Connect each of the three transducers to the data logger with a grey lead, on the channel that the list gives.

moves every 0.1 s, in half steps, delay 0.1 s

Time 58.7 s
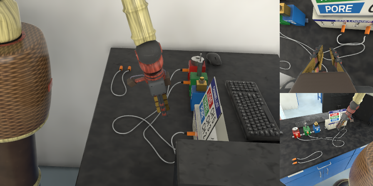C529 R523716606524592530515526405026e465555598

R464496620539468470500
R465496621535466473500
R464496623527466477500
R462496623519464482500
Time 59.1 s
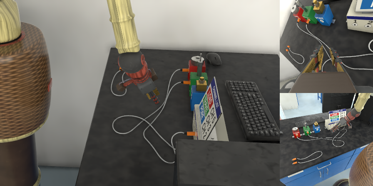C529 R516715629531576556541543419026e462562600

R459496624510464488500
R457498623502462489500
R459498624498462492500
R457498623496462492500
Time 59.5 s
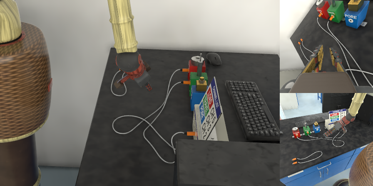C529 R508715654522569569563543436026e464566611

R459500619487464494500
R460500618477464495500
R460502615466466497500
R459502612459468497500
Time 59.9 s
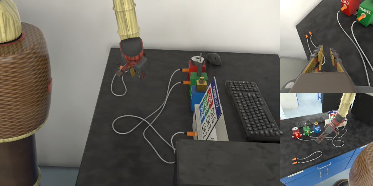C529 R500716679508575565580535451026e463563631

R459504609453470498500
R461504606452472497500
R467504593457478496500
R473504581464482496500
